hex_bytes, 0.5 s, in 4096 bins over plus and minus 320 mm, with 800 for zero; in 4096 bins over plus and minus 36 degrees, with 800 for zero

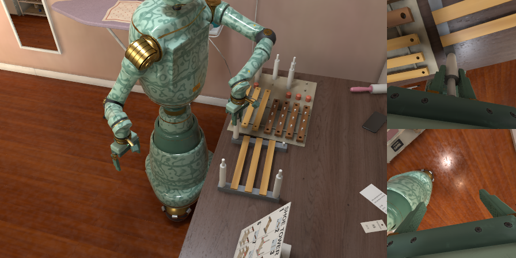R -314 1185 1049, 0 100 0, -59 0 -80, 110. L 163 1168 1252, 1 100 -1, -70 0 -71, 25. Base. Camera 1305, -2 70 72, 100 3 0

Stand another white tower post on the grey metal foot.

8008008008008008000008018018128057F780097F800800800
